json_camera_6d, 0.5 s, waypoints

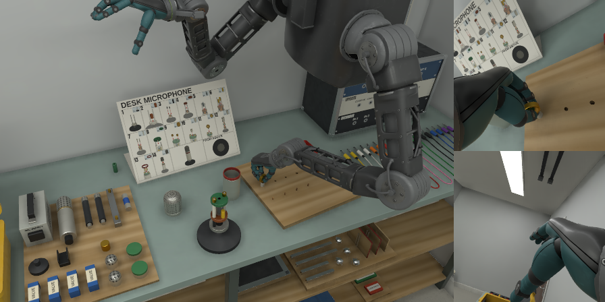R -258 -280 959, -58 80 -12, -57 -51 -64, 96, tips 15 -12 123, 21 106 124, 4 106 125, -13 107 122. L 127 94 1424, -5 77 64, 70 48 -53, 5, tips 15 -36 124, 24 -56 125, 6 -57 125, -10 -42 56. Base. Camera 1009, 2 -78 -62
{"right": {"position": [-0.258, -0.280, 0.959], "rotation": [0.577, 0.306, -0.757, -0.573, -0.508, -0.643], "gripper": 0.096, "thumb": [0.015, -0.012, 0.123], "index": [0.021, 0.106, 0.124], "middle": [0.004, 0.106, 0.125], "ring": [-0.013, 0.107, 0.122]}, "left": {"position": [0.127, 0.094, 1.424], "rotation": [0.714, -0.421, 0.560, 0.699, 0.485, -0.526], "gripper": 0.005, "thumb": [0.015, -0.036, 0.124], "index": [0.024, -0.056, 0.125], "middle": [0.006, -0.057, 0.125], "ring": [-0.010, -0.042, 0.056]}, "base": [0.000, 0.000, 0.000]}

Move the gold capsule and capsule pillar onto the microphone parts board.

{"right": {"position": [-0.258, -0.279, 0.959], "rotation": [0.577, 0.306, -0.757, -0.573, -0.508, -0.643], "gripper": 0.096, "thumb": [0.015, -0.012, 0.123], "index": [0.021, 0.106, 0.124], "middle": [0.004, 0.106, 0.125], "ring": [-0.013, 0.107, 0.122]}, "left": {"position": [0.127, 0.095, 1.424], "rotation": [0.714, -0.424, 0.558, 0.698, 0.493, -0.519], "gripper": 0.014, "thumb": [0.015, -0.031, 0.124], "index": [0.024, -0.062, 0.125], "middle": [0.006, -0.062, 0.125], "ring": [-0.010, -0.042, 0.056]}, "base": [0.000, 0.000, 0.000]}
